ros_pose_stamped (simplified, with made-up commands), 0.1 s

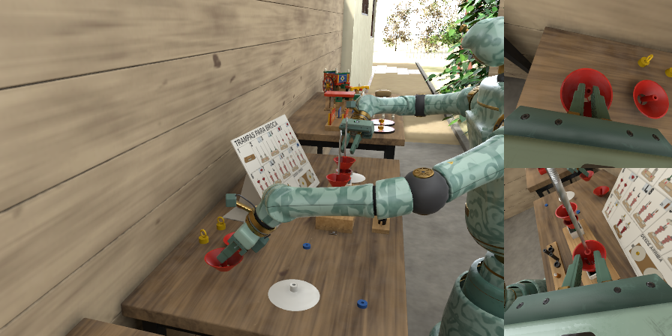R 532 -116 933, 21 78 -59, 96 -27 -1, 23. L 754 482 824, 67 -1 -74, -4 -100 -2, 13. Base. Camera 411 1286 1344, 30 -90 -33, -95 -31 -2
right_pose: {position: {x: 0.5320, y: -0.1163, z: 0.9327}, orientation: {x: -0.712, y: -0.539, z: -0.356, w: 0.277}}
right_gripper: {position: 0.0227}
left_pose: {position: {x: 0.7539, y: 0.4818, z: 0.8241}, orientation: {x: -0.933, y: 0.022, z: -0.359, w: 0.004}}
left_gripper: {position: 0.0131}
base: {forward: 0.0000, left: 0.0000, turn_left: 0.000}

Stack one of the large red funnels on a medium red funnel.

right_pose: {position: {x: 0.5268, y: -0.1359, z: 0.9476}, orientation: {x: -0.711, y: -0.539, z: -0.355, w: 0.278}}
left_pose: {position: {x: 0.7416, y: 0.4394, z: 0.8601}, orientation: {x: -0.937, y: 0.082, z: -0.338, w: -0.019}}
left_gripper: {position: 0.0096}
base: {forward: 0.0000, left: 0.0001, turn_left: 0.000}
